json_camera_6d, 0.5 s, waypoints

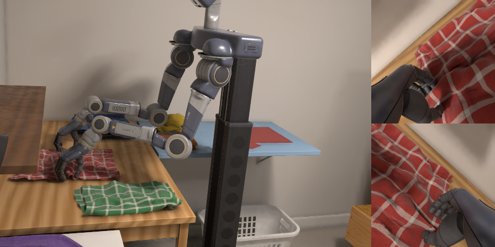R -527 118 1847, -9 96 27, -95 0 -32, 35, tips 15 20 124, 21 70 125, 4 70 125, -13 69 122, -27 71 109. L -443 198 1590, -9 96 27, 95 1 31, 32, tips 15 -23 124, 21 -70 125, 4 -70 125, -13 -68 122, -27 -70 109. Base. Camera 1493, 9 -96 -27
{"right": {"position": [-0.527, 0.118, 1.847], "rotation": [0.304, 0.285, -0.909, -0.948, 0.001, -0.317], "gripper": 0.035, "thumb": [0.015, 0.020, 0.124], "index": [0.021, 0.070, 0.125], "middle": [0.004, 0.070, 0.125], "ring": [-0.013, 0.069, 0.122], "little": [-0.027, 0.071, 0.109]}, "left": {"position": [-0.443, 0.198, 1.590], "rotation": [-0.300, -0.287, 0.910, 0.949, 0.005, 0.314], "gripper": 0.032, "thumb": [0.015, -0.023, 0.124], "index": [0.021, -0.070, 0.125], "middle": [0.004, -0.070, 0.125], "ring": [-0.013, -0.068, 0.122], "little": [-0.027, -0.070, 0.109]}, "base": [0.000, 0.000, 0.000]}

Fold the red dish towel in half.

{"right": {"position": [-0.527, 0.122, 1.849], "rotation": [0.304, 0.285, -0.909, -0.949, 0.002, -0.317], "gripper": 0.006, "thumb": [0.016, 0.038, 0.122], "index": [0.021, 0.058, 0.124], "middle": [0.004, 0.063, 0.124], "ring": [-0.013, 0.060, 0.122], "little": [-0.027, 0.062, 0.109]}, "left": {"position": [-0.443, 0.202, 1.591], "rotation": [-0.300, -0.285, 0.910, 0.949, 0.002, 0.314], "gripper": 0.007, "thumb": [0.016, -0.038, 0.122], "index": [0.021, -0.059, 0.123], "middle": [0.004, -0.062, 0.124], "ring": [-0.013, -0.059, 0.122], "little": [-0.028, -0.061, 0.109]}, "base": [0.000, 0.000, 0.000]}
